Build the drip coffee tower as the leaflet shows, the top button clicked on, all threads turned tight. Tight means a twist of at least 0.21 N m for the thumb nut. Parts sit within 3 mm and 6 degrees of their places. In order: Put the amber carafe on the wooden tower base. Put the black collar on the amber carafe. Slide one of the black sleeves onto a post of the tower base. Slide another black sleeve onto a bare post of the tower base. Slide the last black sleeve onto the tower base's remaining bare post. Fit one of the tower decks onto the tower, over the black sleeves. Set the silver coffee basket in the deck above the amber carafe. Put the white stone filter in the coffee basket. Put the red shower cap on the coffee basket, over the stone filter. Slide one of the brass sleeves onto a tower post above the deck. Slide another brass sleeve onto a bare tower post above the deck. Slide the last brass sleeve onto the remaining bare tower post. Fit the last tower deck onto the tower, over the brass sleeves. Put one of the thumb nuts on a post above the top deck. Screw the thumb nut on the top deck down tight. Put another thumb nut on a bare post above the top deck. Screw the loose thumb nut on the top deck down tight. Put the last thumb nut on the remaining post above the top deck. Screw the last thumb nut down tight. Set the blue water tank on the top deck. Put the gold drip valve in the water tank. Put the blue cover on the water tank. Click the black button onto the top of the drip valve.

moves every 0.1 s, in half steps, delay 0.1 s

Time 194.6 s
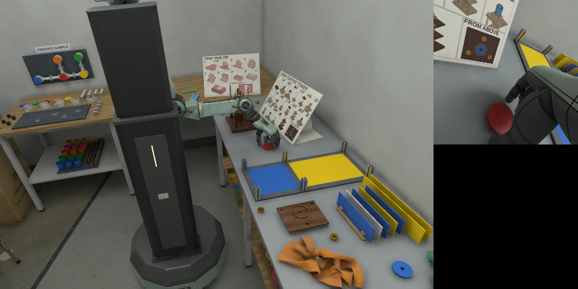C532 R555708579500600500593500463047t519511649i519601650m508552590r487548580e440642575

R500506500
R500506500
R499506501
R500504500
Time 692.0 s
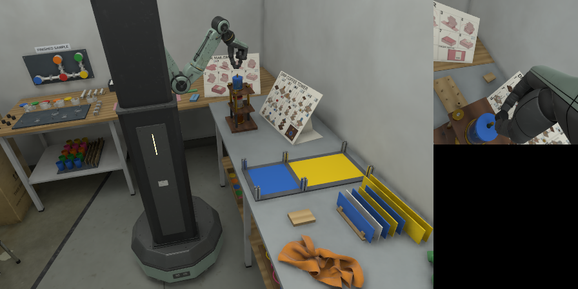C532 R520621649500600500576500565006t519539648i521574650m508554575r487551568e443625606

R500502500
hold
hold
R499512499t503521493i503479492m500500502r500501501
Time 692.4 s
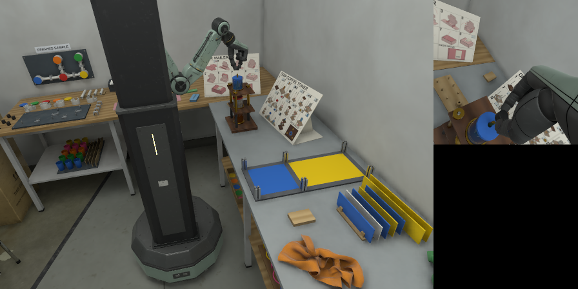C532 R520622649500600500576500565006t519539648i521574650m508554575r487551568e443625606

R497522497t505532487i506467485
R497522497t505535485i507465483m500500501r500501500
R496518499
R499514499m500500499
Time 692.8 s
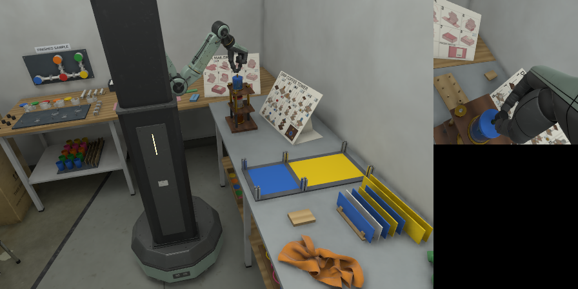C532 R520626648500600500576500565004t519540648i521573650m508554577r487552568e439626605

R500512500i507466484
R500510500r500500499
R500510500
hold
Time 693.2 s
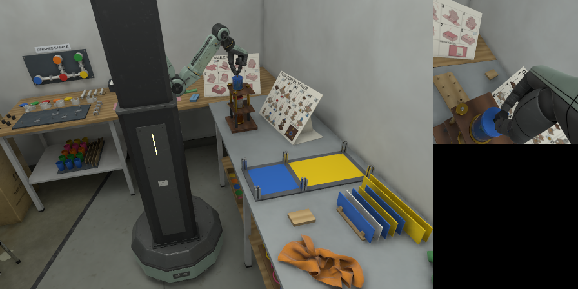C532 R520629648500600500576500565004t519540648i521573650m508554576r487552567e438627605

hold
hold
R499506501
R499514501
R500516500
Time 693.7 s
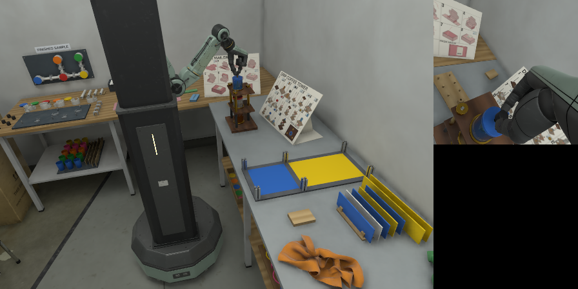C532 R520630648500600500576500565004t519540648i521573650m508554576r487552567e437627605

R499520499
R499526499
R499530499499500501500
R500530500
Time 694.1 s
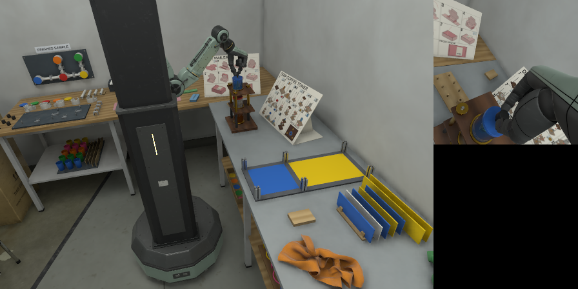C532 R520630648501600501576499565004t519540648i521573650m508554576r487552567e436627604

hold
hold
R497518500
R497508500
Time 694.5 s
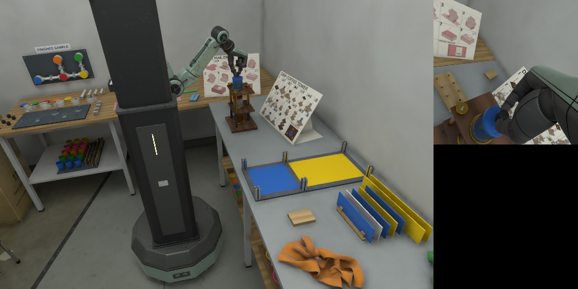C532 R520630648501600501576498565004t519540648i521573650m508554576r487552567e436627604

R500500500
R500496500
hold
Rt505535485
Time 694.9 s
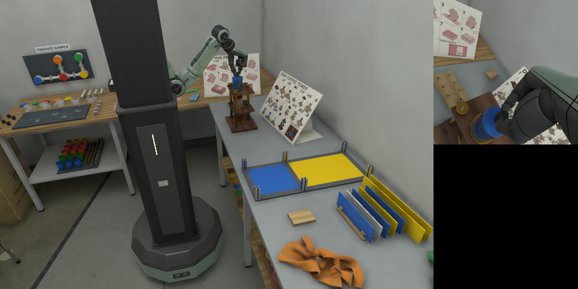C532 R520630648500600500576500565004t519540648i521573650m508554576r487552567e437627605

R500500500
hold
hold
hold
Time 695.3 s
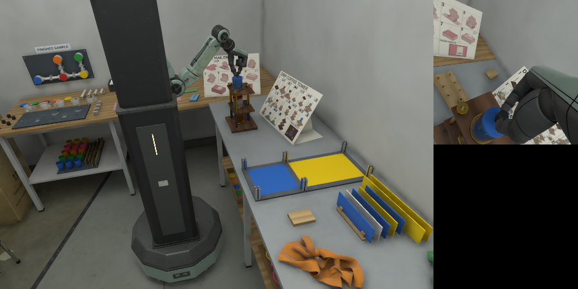C532 R520630648500600500576500565004t519540648i521573650m508554576r487552567e437627605

Rt504527489i505473489
Rt501510497i501491497
Rt500499500i500501500
hold
Rt500499500
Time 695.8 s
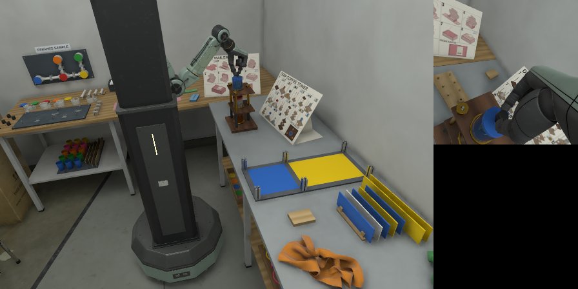C532 R520630648500600500576500565007t519538648i521575650m508554576r487552567e437627605

Ri500500499
Rt500498500i499502500
Rt501492500i499507500m500499503r500499504
Rt501491500i499508500m500497505r500499506
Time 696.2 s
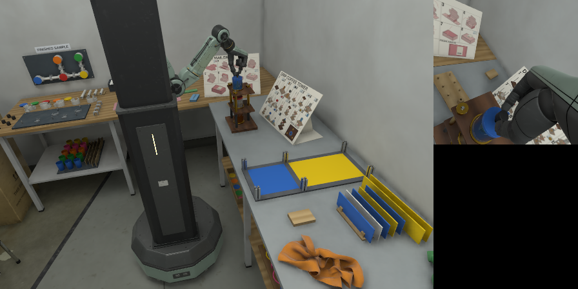C532 R520630648500600500576500565010t519536648i521577650m508554576r487552567e437627605

Rt501494500i500505500m500499508r500499506
Rt500499500i500501500m500500507r500499506
Rm499501507r500499506
Rm500500503r500498505
